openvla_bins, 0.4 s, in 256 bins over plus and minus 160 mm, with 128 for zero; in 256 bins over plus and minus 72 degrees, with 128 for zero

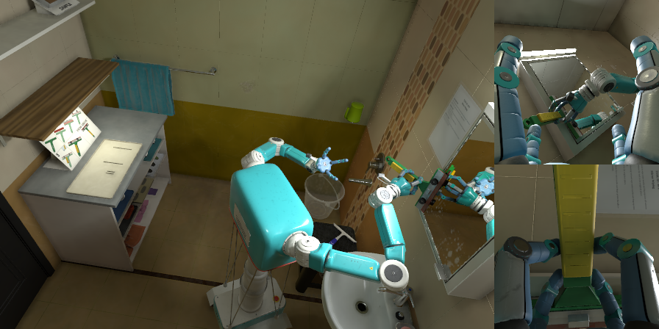R 701 61 1319, 84 -34 42, 41 -11 -91, 38, tips 0 -25 121, 25 0 122, 0 26 122, -25 0 121. L 403 -3 1482, 21 -3 -98, -95 23 -22, 126, tips 0 73 123, 73 0 123, 0 -73 123, -73 0 123. Base. Camera 1541, 7 -73 -68

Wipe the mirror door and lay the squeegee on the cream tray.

131 114 143 128 128 128 46 128 128 128 128 128 127 129 128 127 128 128 128 128 128 128 128 128 128 255 128 128 128 128 128 128 128 128 128 128 128 128 128 128 128
